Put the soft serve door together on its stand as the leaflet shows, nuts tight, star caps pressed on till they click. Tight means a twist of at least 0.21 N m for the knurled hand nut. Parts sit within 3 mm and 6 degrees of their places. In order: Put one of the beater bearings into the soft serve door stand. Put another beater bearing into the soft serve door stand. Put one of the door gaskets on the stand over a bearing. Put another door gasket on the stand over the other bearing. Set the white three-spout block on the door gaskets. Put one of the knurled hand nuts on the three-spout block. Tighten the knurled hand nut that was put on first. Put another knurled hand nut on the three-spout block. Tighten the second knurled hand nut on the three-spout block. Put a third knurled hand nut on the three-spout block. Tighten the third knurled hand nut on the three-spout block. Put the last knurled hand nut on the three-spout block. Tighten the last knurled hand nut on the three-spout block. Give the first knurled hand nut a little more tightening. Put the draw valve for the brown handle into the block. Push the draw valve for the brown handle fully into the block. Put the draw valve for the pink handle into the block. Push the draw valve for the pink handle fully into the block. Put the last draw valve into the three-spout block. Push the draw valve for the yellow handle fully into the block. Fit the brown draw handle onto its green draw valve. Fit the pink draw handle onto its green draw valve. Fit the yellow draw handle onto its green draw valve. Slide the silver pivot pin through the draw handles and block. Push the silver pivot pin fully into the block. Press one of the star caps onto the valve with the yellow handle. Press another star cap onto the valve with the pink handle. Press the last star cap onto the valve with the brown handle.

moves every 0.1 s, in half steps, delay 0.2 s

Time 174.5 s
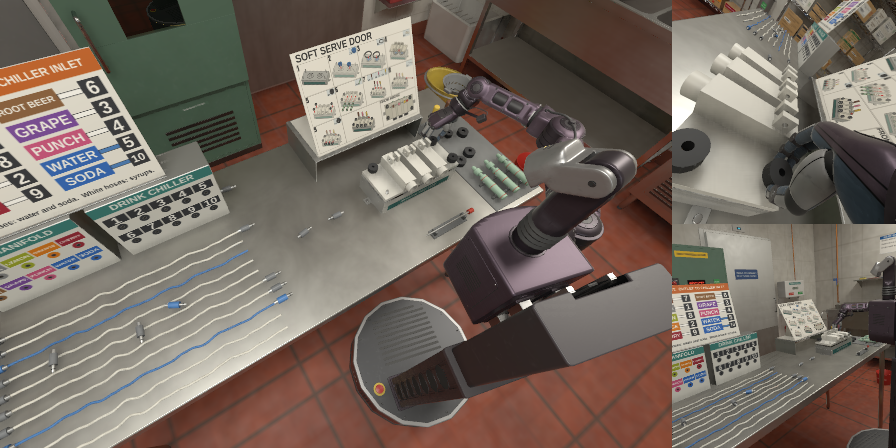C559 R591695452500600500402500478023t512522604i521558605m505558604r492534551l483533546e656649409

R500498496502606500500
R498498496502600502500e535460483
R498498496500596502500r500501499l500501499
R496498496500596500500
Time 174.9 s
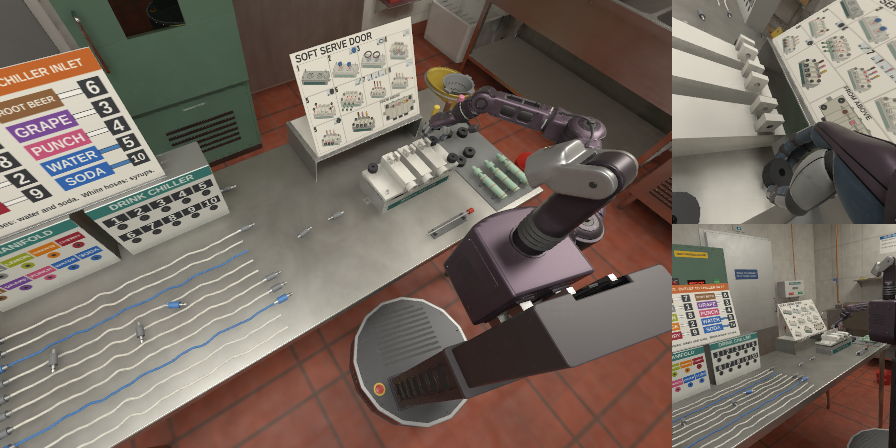C559 R592695452501600500407501537023t511523604i521558605m505558604r491534549l482534544e665645406

R496498498500600500500
R496498498502606500500
R498496500502602500500t506528488i497486496m499488496r500501499l500501499
R498496500504566500500
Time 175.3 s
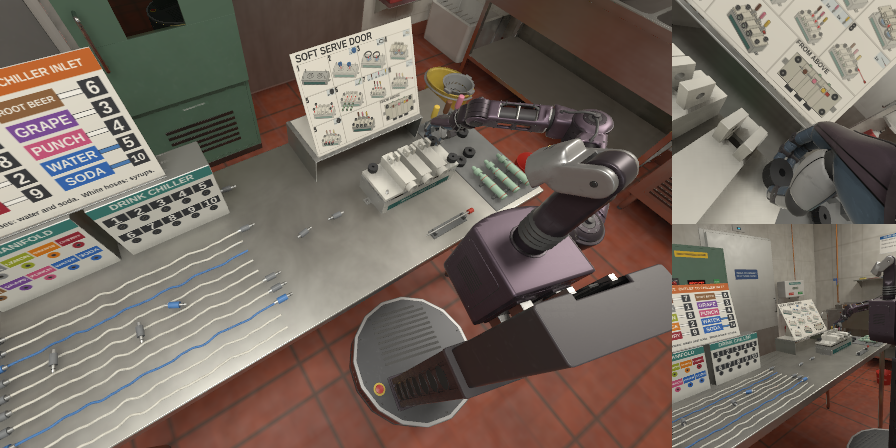C559 R591695451500600499450501587023t511522604i521558605m505558604r492535548l482534543e665640405

hold
hold
hold
Rt503520493i499490497m500493497
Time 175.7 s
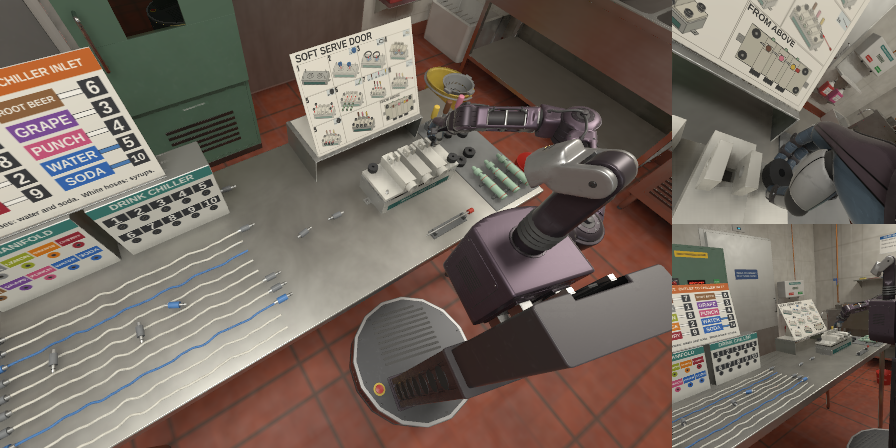C559 R591695451500600500487499599023t512522604i520558605m504557604r492535547l482535542e659640408

Rt500505499i500498500m500498500
Rt500498500i500502500m500502500
Rt500497500i500504500m500504500
Rt500494500i500506500m500506500r500500501l500500501
Rt500494500r500500503l500499503
Ri500502500r500499503l501497504
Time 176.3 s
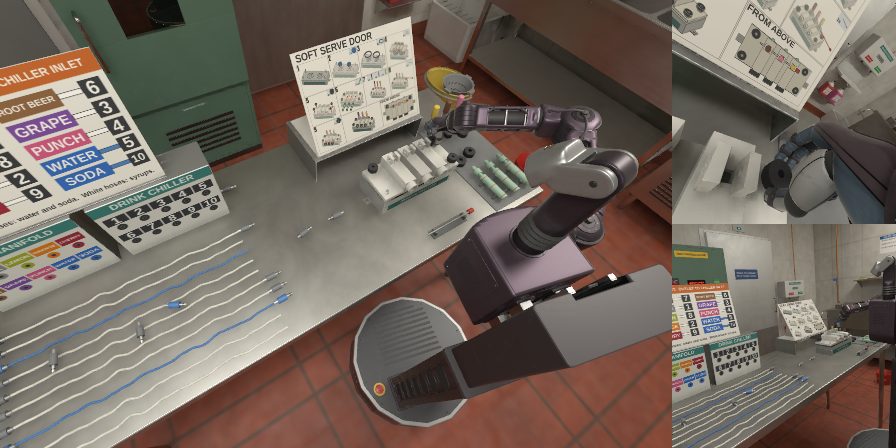C559 R591695452500600501486499599028t512519604i520560605m504559604r492535547l482535542e659640408

Rt500499500m501501500r500499506l500499503
R498500498498488500500l501498503
R498500498498448500500
R500500498500412500500r500500502l501499502
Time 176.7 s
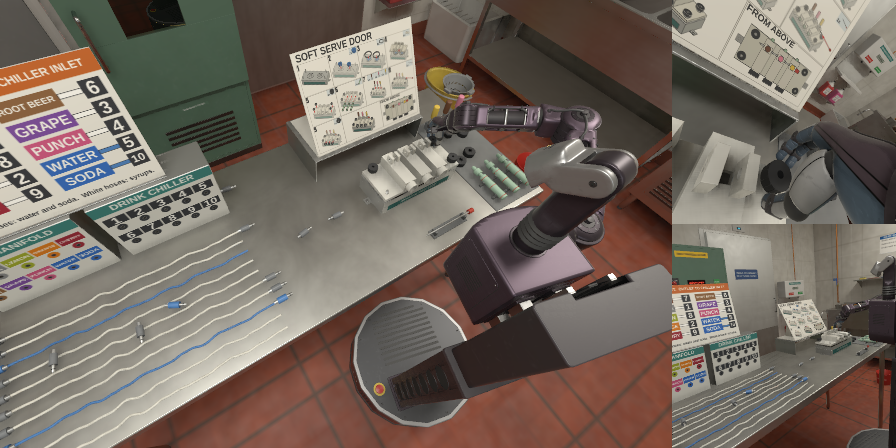C559 R591695452500600501486499599038t512513604i520564605m505563605r492534551l482533546e659640408

R502498498500398500500
R500498498500402500500l500500501
R498498498500404502500r500500501l500500501
R498498500500408502500
